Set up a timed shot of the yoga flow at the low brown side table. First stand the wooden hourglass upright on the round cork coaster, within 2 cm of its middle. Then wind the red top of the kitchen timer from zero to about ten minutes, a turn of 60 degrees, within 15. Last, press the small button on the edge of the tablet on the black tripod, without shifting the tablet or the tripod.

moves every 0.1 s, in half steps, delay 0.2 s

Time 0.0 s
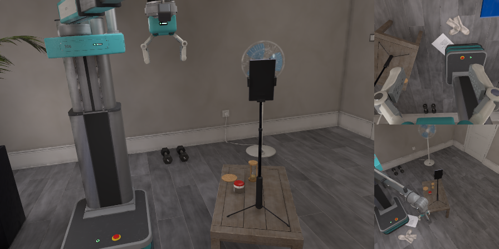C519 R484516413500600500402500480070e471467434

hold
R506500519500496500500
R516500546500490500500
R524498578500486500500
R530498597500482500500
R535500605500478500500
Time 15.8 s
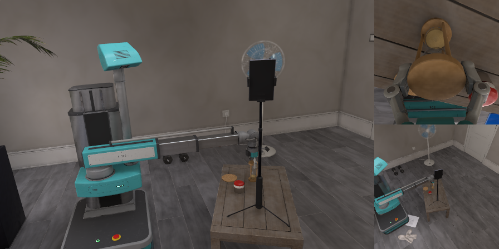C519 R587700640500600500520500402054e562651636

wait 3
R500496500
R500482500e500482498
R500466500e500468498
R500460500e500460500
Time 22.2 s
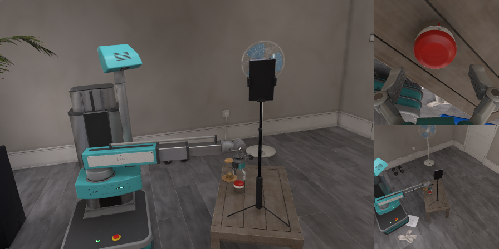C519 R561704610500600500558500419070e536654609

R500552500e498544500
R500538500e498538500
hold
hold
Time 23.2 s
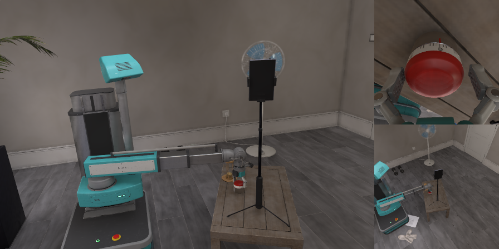C519 R561715610500600500558500419070e536667609

R500500500500500500460
R500500500500500500460
R500500500500500500490
R500500500500500498490
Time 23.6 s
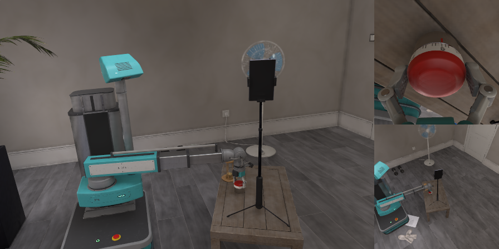C519 R561715610500600500558500419062e536667609

R500500500500500498490
hold
hold
hold
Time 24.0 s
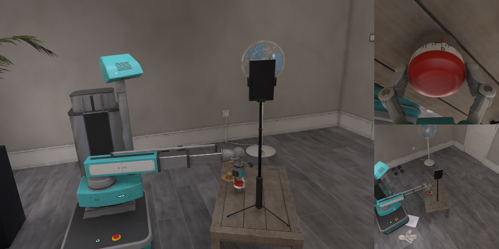C519 R561715610500600501558500419061e535667609

hold
R500500500500522500500
R500500498500548500500
R500500498500570500500
R500500498500584500500
R500500498500592500500
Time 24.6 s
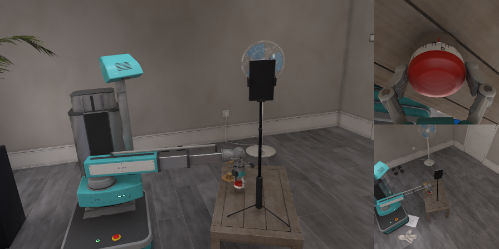C519 R561715610500600501544501410061e536667609

R500500498500590502500
R500500498500578502500
R500500498500562500500
R500500498500536500500
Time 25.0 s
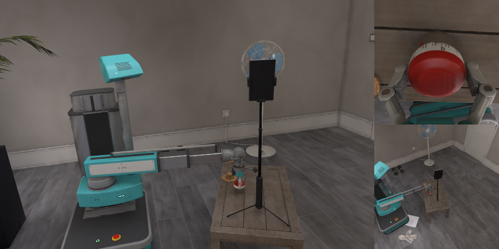C519 R561715610500600500482500402061e536667609

hold
hold
R500500500
hold
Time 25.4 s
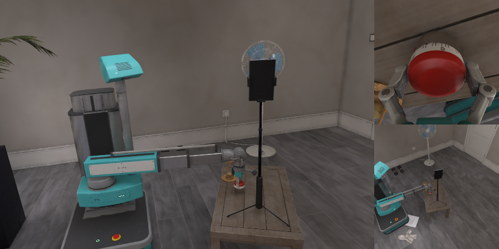C519 R561715610500600500455500411061e536667609

hold
hold
R500500500500500500510
R500500500500500500508
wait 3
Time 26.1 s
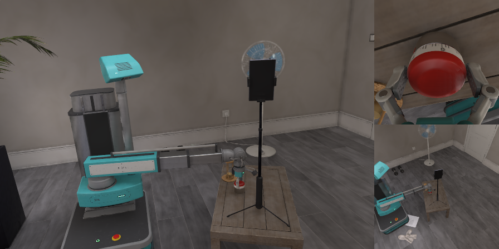C519 R561715610500600500455500411065e536667609

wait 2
R500494500
R500488500e500488500
R500480500e500482500
R500474500e500476500
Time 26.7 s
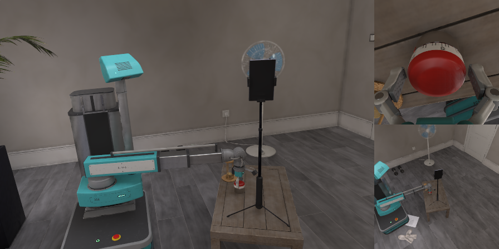C519 R561715610500600500455500411069e536666609

R500468500e500468500
R500462500e500464500
R500456500e500458500
R500450500e500456500
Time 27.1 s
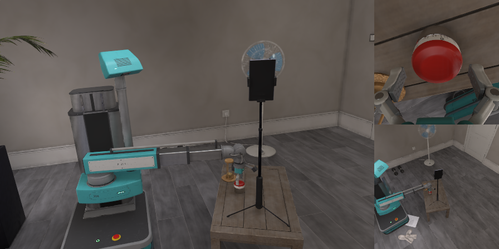C519 R561709610500600500455500411069e536661609

R500446500e500456500
R500442500e500456500
R500442500e500456500
R500442500e500456500
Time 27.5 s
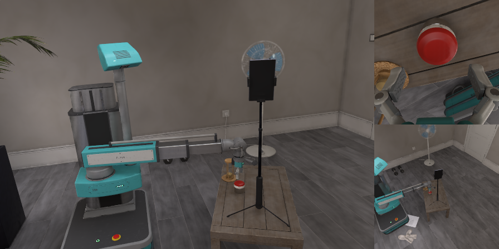C519 R561699610500600500455500411069e536651609

R500444500e500456500
R500442500e500456500
R500442500e500456500
R500442500e500456500
